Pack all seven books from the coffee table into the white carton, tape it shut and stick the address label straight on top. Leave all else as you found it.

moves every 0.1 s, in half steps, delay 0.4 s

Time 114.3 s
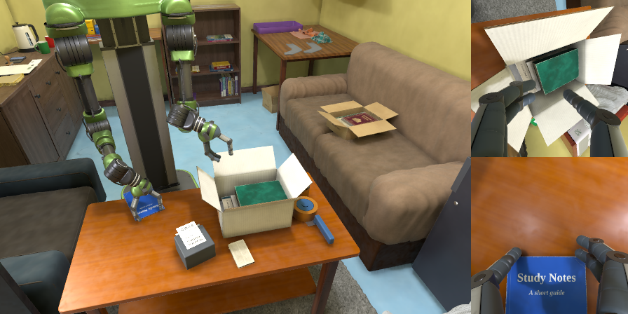C535 R402732474521591465420495440086t500446646i512550647m488548647e333675558 L484670492548587491586451486043t500530646i512471647m488471646e439672573

R413452384523522510500 L362576557493528489500
R413450384523522510500 L361578553493528489500
R413450384523522510500 L358580550494528491500
R414450386523522510500 L358582548494528491500
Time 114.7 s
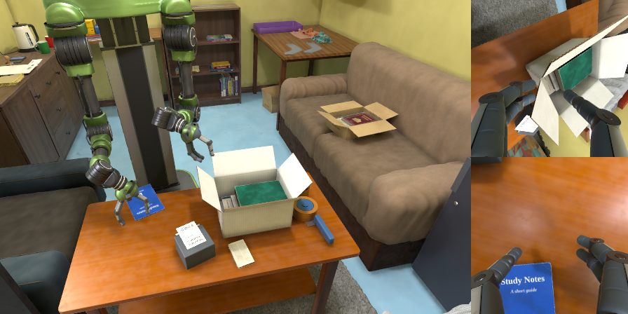C535 R391723458515595473415499447086t500447646i512550647m488550647e338675548 L463680505551583480580445475043t500530646i512471647m488471646e437675596

R414452386523522510500 L355582545494528491500
R417452390522520511500 L355582545496528491500
R432460408519516507500 L355582545496528491500
R449470431512512507500 L355584545496530491500
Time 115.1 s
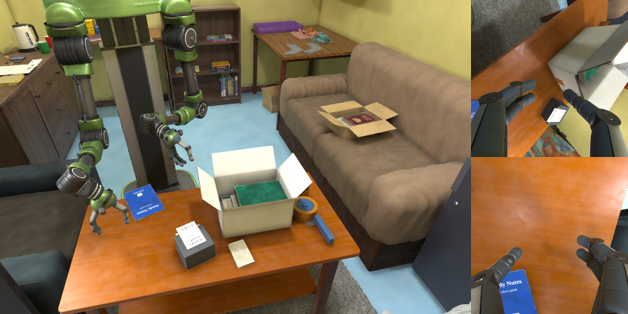C535 R376714439507599486409501459086t500447646i512550647m488550647e341671527 L440692513553579468571439465043t500530646i512471647m488471646e444674608

R471482462507508504500 L356584542494532491500
R487490483 L360586541494536491500
L363588538494534493500
L366592533496532493500
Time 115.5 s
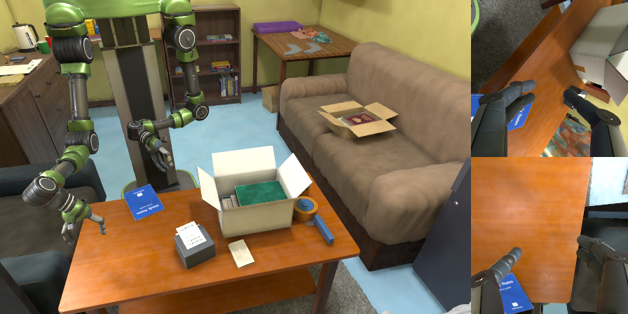C535 R363707421501600498405501469086t500447646i512550647m488550647e340662505 L416705520551574457560433457043t500531646i512471647m488471646e446674604

L371594528496526491500
R501502502 L383594519496520491500
L412584505496514493500
L444568492497512497500
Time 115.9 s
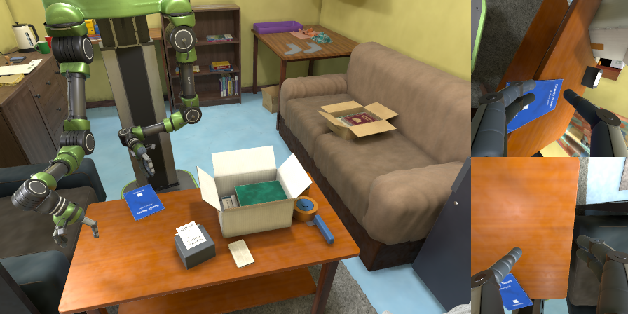C535 R360705418500600500404500471086t500447646i512550647m488550647e339658499 L392719526546569444546427449043t500531646i512471647m488471646e439675598

L473544491
hold
hold
hold
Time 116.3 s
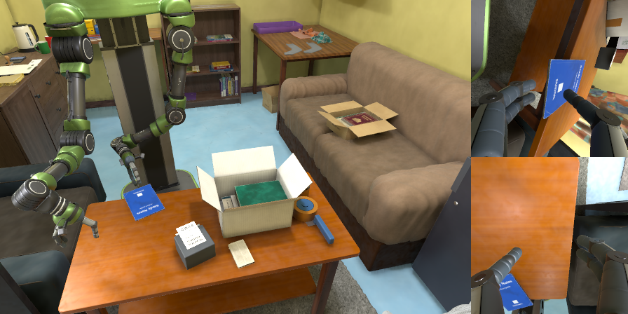C535 R360705418500600500404500471086t500447646i512550647m488550647e339658499 L374734529543564436536423447043t500531646i512471647m488471646e420673593

hold
L508504483
L518504466500502500500
L528504451
L532502450t500495500i500504500m500504500
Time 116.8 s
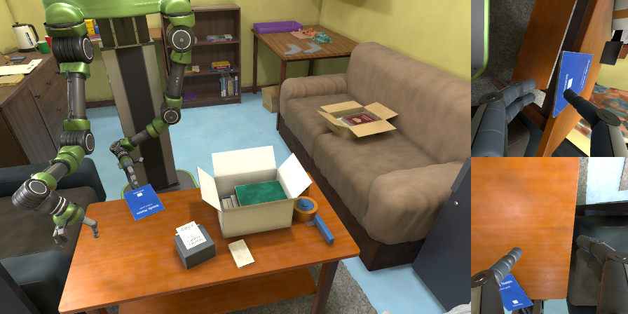C535 R360705418500600500404500471086t500447646i512550647m488550647e339658499 L372738527541564435535423446043t500531646i512471647m488471646e414672591

L529502455i500505500m500505500
L523502463t500494500i500505500
L515502477t500494500i500505500m500505500
Lt500494500i500505500m500505500
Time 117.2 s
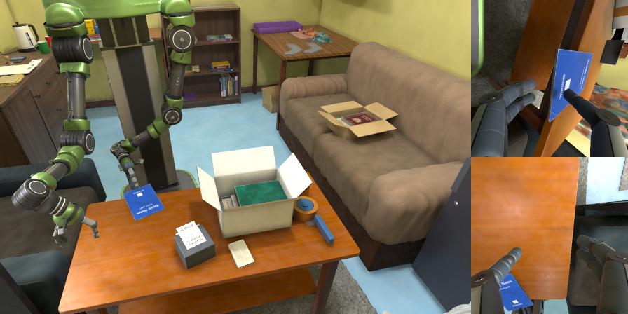C535 R360705418500600500404500471086t500447646i512550647m488550647e339658499 L374738523541564435534423446043t500531646i512471647m488471646e416672590

Lt500494500i500505500m500505500
L500500500t500494500i500505500m500505500
Lt500494500i500505500m500505500
Lt500494500i500505500m500505500
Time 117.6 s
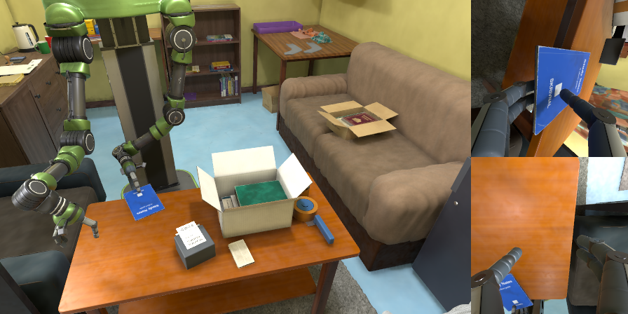C535 R360705418500600500404500471086t500447646i512550647m488550647e339658499 L379738516541564435534423446031t500524646i512476646m488476646e418673589

Lt500494500i500505500m500505500
Lt500494500i500505500m500505500
Lt500494500i500505500m500505500
Lt500498499i500501499m500501499
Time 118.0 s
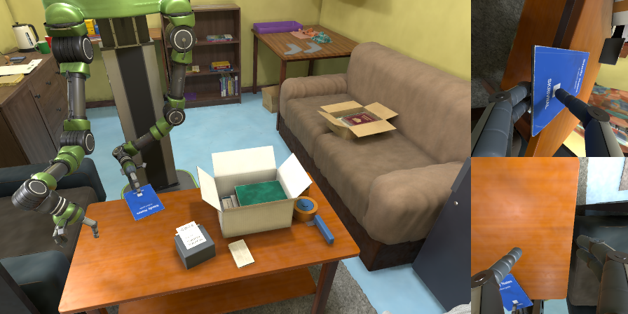C535 R360705418500600500404500471086t500447646i512550647m488550647e339658499 L379738515541564435534423446017t500516646i512482647m488482646e419673590

Lt500489494i500509496m500509496
Lt500478487i500518492m500517492
L500496500t500473483i500523489m500523489
L503484497i500523489
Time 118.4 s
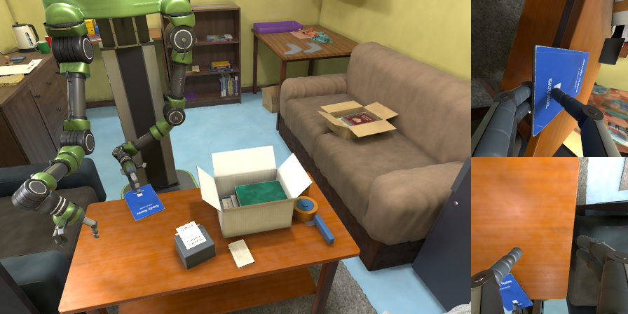C535 R360705418500600500404500471086t500447646i512550647m488550647e339658499 L379738515541564435534423446007t500510646i512486647m488486647e419673590

L507464494t500476486
L511440487t500478487m500523489
L515418479
L519400470
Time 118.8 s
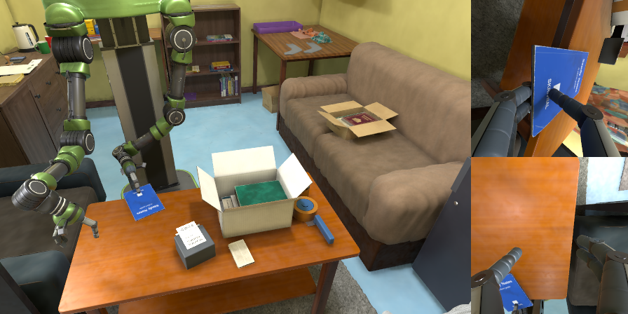C535 R360705418500600500404500471086t500447646i512550647m488550647e339658499 L379737515541564435534423446002t500506643i512487646m488487646e419673590

L525390462
L531386454
L530380457i500520490m500519491
L524374467
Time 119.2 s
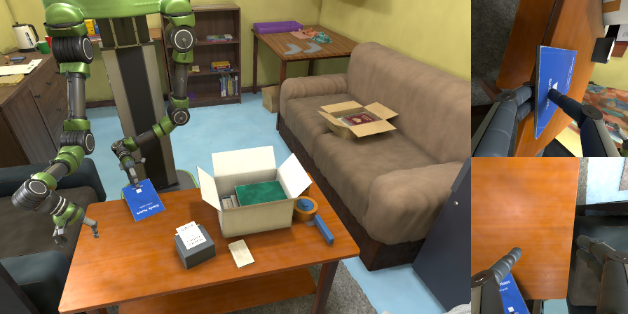C535 R360705418500600500404500471086t500447646i512550647m488550647e339658499 L380726513541564435534423446000t500505643i512489646m488489646e424674591

L514374482498498499500
L508382498498494499500
L514388507498488499500
L531384506497480497500
